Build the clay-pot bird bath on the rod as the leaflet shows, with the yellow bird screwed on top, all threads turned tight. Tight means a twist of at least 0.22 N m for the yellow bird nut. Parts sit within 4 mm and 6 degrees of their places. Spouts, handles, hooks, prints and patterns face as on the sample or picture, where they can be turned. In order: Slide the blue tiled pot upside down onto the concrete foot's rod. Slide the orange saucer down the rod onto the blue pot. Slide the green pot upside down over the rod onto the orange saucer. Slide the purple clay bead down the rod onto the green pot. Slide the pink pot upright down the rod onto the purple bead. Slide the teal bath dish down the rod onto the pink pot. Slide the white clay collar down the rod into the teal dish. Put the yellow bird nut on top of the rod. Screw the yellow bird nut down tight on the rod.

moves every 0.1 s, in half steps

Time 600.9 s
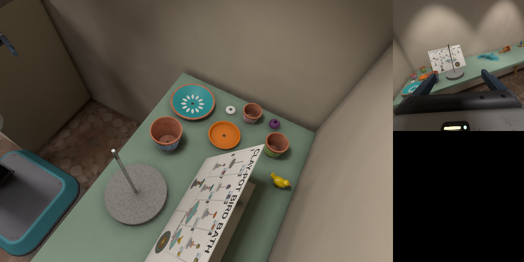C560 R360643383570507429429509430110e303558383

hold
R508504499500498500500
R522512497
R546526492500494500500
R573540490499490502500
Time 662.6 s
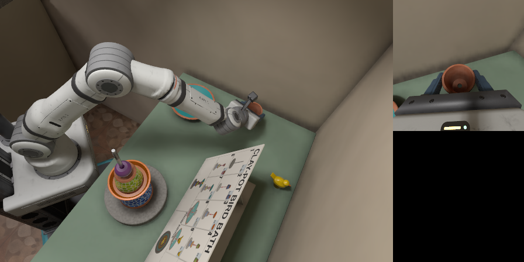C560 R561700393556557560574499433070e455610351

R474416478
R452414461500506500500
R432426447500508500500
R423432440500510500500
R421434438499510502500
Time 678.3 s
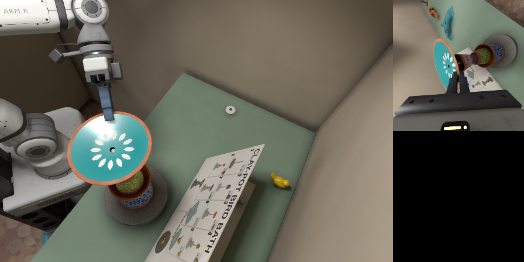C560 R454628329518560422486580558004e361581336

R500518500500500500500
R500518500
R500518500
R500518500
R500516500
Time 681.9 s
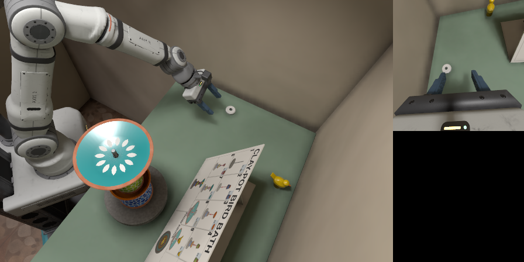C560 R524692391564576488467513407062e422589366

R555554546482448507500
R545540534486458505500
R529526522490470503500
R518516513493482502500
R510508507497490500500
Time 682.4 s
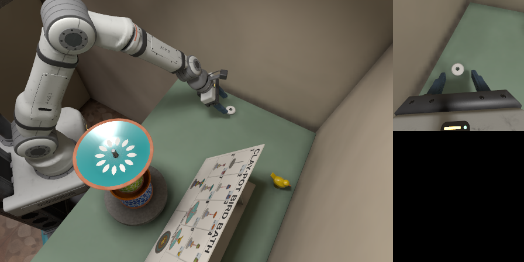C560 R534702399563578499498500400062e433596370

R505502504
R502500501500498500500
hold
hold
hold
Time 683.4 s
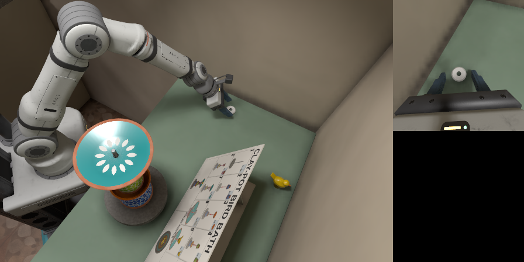C560 R540709399562578500501500400062e439601371

R517520500500500500488
R508510499
R506504499
R502502501
hold
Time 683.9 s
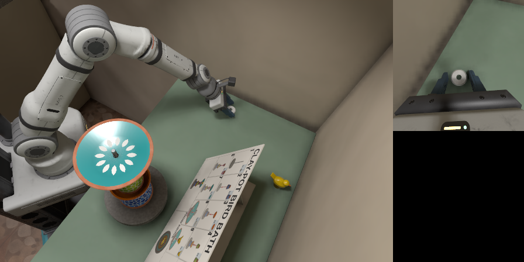C560 R542711399562578500501500400050e442603372

hold
R498500499500500500477
hold
hold
hold
hold
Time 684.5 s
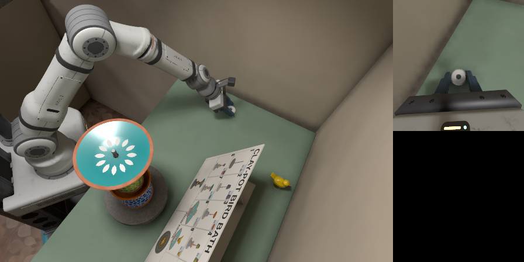C560 R541711399562578500501500400039e442603372

hold
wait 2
R500482500
R498462499
R493434492500504500500
R483418480500510500500
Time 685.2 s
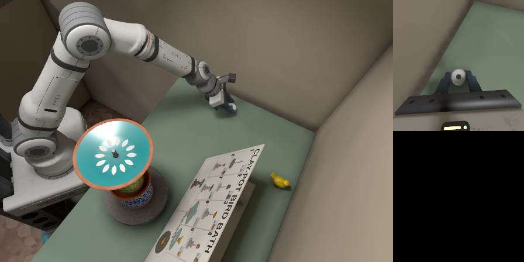C560 R541705399562578500500500400039e439600370

R464410461500518500500
R448416443498526499500
R441420436498530499500
R439420434498530499500
R438420433498532499500
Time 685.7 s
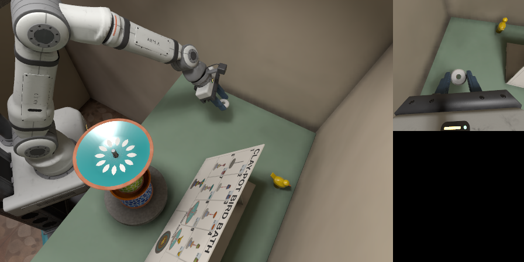C560 R529683386562577487479500402039e421588363

R437420430498532499500
R439422432498532499500
R439420432498532499500
R436420432498532499500
R437420430498532499500
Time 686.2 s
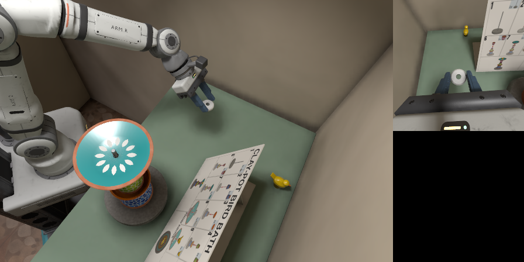C560 R513664369557577470454500411039e402581354

R437422430497532500500
R439422432497532500500
R439420432497532500500
R437420430500532500500
R437422428500532500500
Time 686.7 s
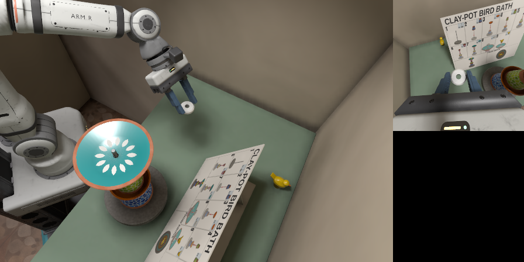C560 R497644352547576456432499427039e385579347

R437424428500532500500
R435426426499534502500
R432430424499534502500
R429438422500534500500
R426446419500534500500
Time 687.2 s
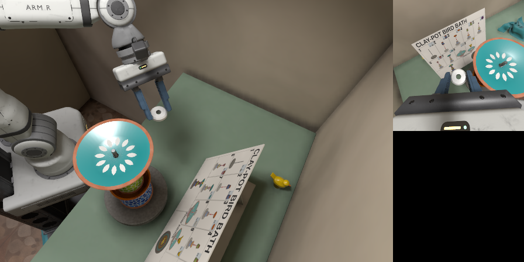C560 R480627333533577445415500448039e371579343

R422458417500536500500
R421470416502536501500
R426484422502532501500
R435496434502526501500
R458506456500518500500
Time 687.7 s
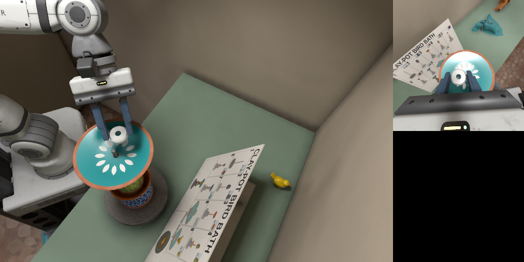C560 R462621316518578441404500471039e359581345

R476512475500510500500
R493512490
R498508496
R501502498
hold
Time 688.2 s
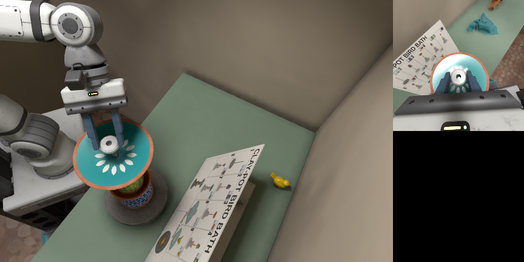C560 R458623311515578440403500477039e357582346

hold
R500500500
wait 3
R500510500499500502500
R500522500499500504500
R500528500
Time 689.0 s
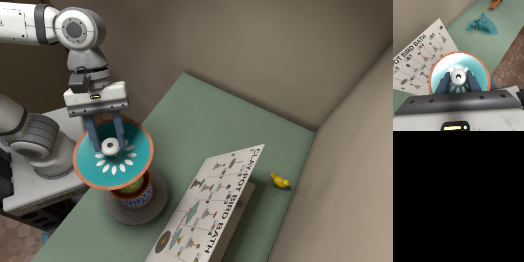C560 R458625311514578439403499477039e358582346

R500526500
R500522500499500502500
R500520500
R502520501
R500520500
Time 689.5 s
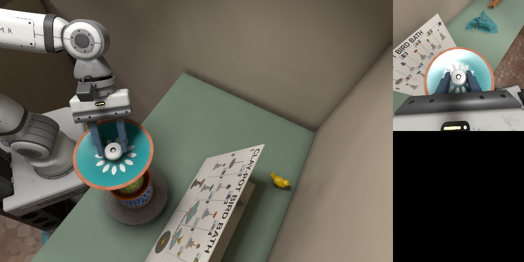C560 R458632311513578439403498477039e358581346

R500520500
R500518500
R500514500
R500510500500500500518
hold
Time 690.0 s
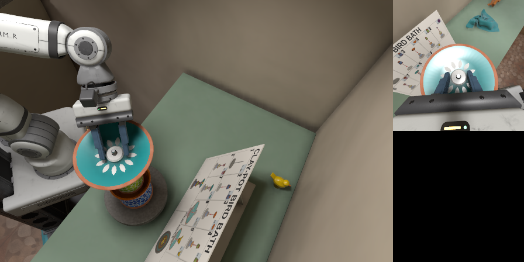C560 R458635311513578439403498477046e359581346

hold
hold
hold
hold
R497488510
R499472522500500500528
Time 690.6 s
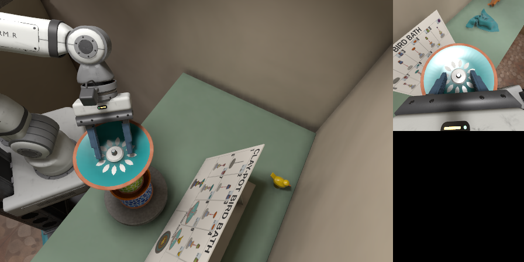C560 R458634312513578439403498477057e359581346

R510454540498500499500
R529446552496500499500
R560456557491500498500
R584474558488500496500
R601494556488500496500
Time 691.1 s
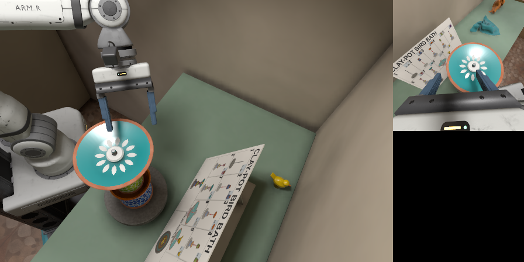C560 R470624325514574434403498477085e370579344

R604506555488498496500
R603516550491496496500
R602526547491494496500
R602534544491494496500
R602540544491494496500
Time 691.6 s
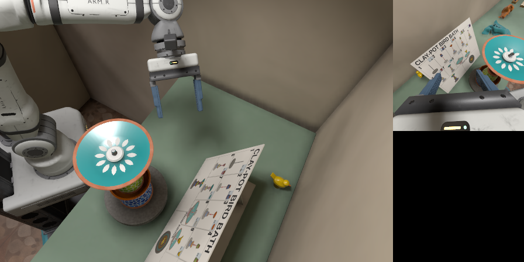C560 R497630338518568429403499474085e396580350

R599546542494492495500
R597550538494492495500
R596556532495492494500
R596560529494494495500
R593564522494494495500
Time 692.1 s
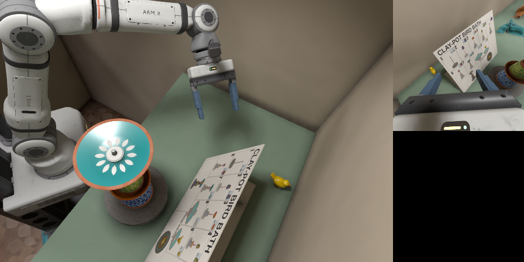C560 R521643346524563426405501469085e419587359

R592568517494494495500
R588574509494496495500
R586576502494498495500
R582580494492498497500
R578582489492500497500
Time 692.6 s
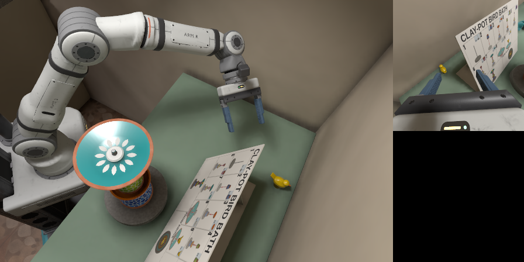C560 R543662347528557423406501467085e441600365

R576584485492500497500
R574584481492500497500
R571586476492502497500
R566586472492504497500
R564590471492504497500
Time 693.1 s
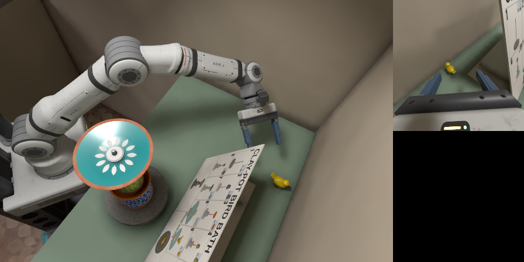C560 R560681342527552419405501469085e460620367

R561588466491502498500
R555582464493502500500
R546570469496504499500
R532550477497504498500
R521532486
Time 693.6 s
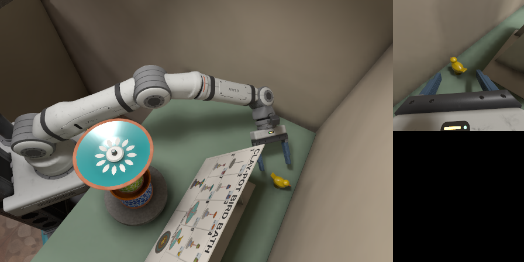C560 R573701334524547415404501473085e473641365

R510514493497500500500
R504506498
R501502498
hold
hold
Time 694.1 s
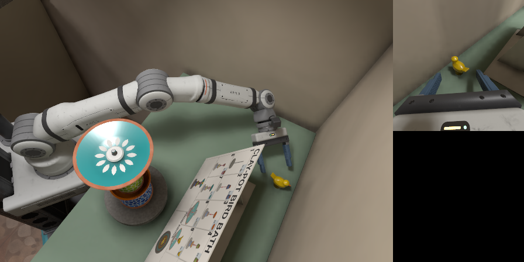C560 R574703334524546415404500473085e474645365

hold
R502506487
R508514473
R512524457
R513526452
R510524457
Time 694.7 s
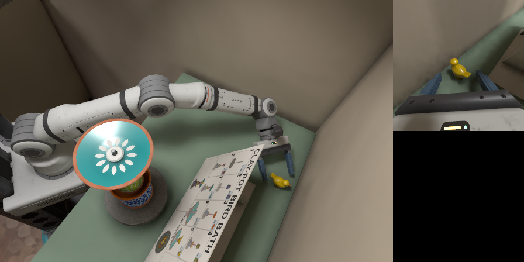C560 R576706326524546415404500473085e476648362

R507516470500500500462
R505508484
R502504491
hold
hold
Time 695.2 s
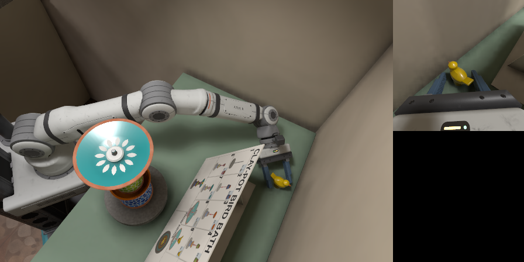C560 R577709322524546415404500473057e477650359

hold
R500500500500500500476
hold
hold
hold
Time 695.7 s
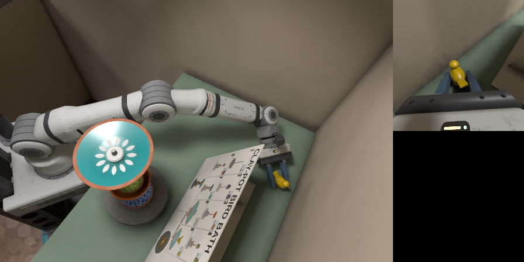C560 R577709322524546415404500473037e477650359

hold
hold
hold
R500498500500500500491
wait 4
R500484500
R496464502
R488444513501496498500
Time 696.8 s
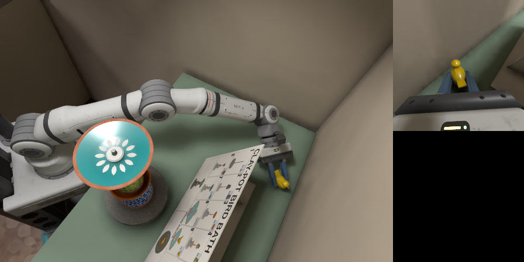C560 R577707322524546415404500473030e476648359

R474438531501492498500
R452454554501486498500
R432478574501480498500
R417494580501478498500
R411496578503478500500
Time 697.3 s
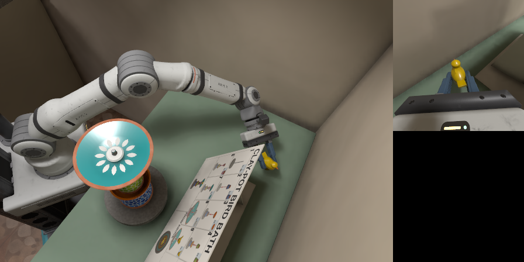C560 R564697336537546419408502460030e464625365

R407498570503478500500
R403498562502476501500
R398500549500476500500
R394500535500478500500
R388500519500478500500
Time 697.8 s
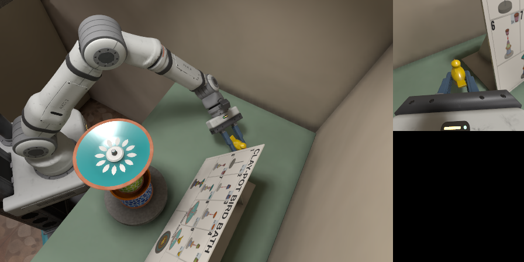C560 R540697350553547429419503442030e446606369

R385500506499478502500
R385502496498476503500
R386502495498476503500
R388504489499474502500
R395510486499476502500
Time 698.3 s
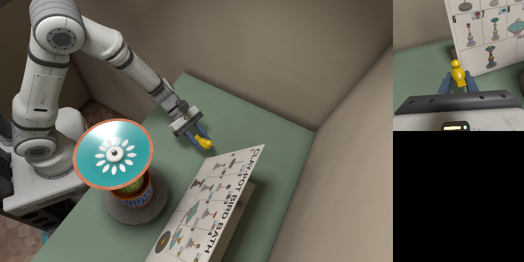C560 R514698351565546440431501427030e428592366

R426534489499482502500
R464558495
R491560498
R498540499
R498518499
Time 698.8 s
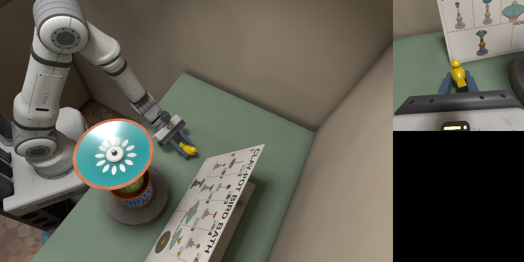C560 R501708349571546446439500420030e431594368

R500510500500500500540
R501504498500500500540
R500502500500500500540
R500500500500500500540
R500500500500500500540
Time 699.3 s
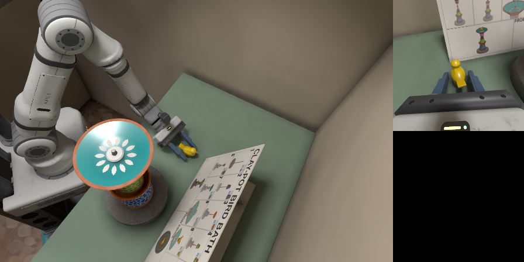C560 R501710349571546446439500420051e432595368

R500498500500500500533
R500500500
R500500500
hold
hold
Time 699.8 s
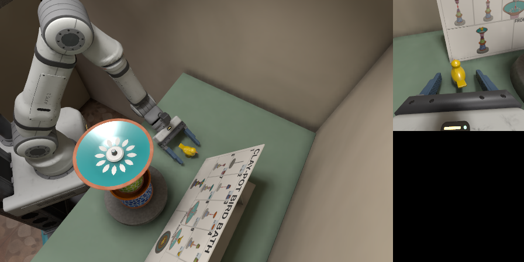C560 R501710349571546446439500420084e432595368

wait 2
R488492509
R476484519
R454468535
R443460542504502498468
R449460534522510494500
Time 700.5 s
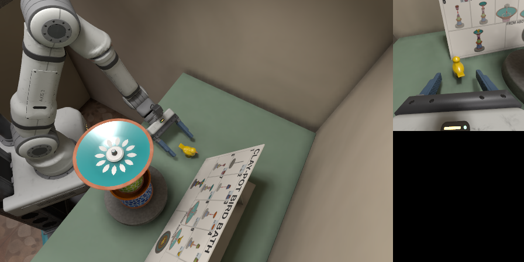C560 R495706354571546447439501420084e423591370

R468466516542520491500
R484474501554528491500
R491478498557532490500
R494482498557536490500
R497484498556538492500
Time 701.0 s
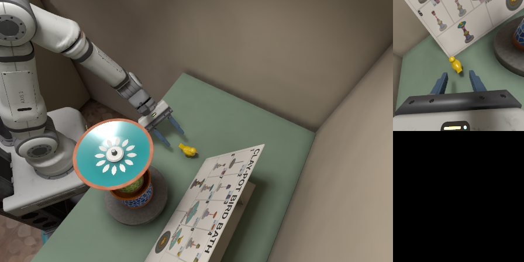C560 R488698357564562455425537445052e408583360

R500486497554540495500
R501486498550544497500
R501488498548546499500
R504490498547548500500
R505492496544550501500
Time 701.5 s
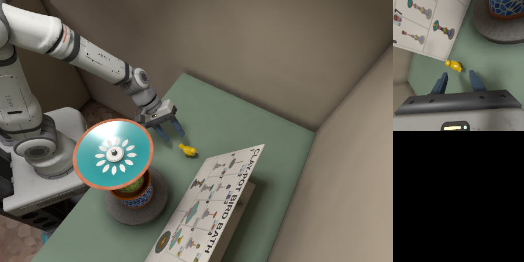C560 R488695357550579465415553497052e401581354

R507494498543552502500
R507496500540554503500
R508496499539556504500
R510500500535556506500
R511500498534558508500
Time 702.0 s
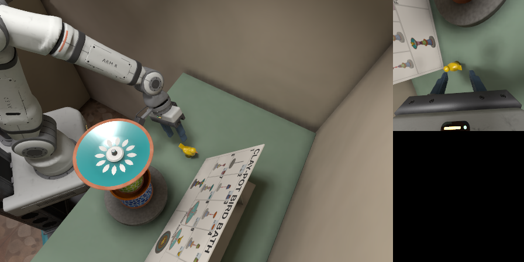C560 R491694356533591475426542553052e403581352

R513500500533558510500
R514500498532560511500
R514502498529560512500
R514502498526560512500
R516502495525560514500
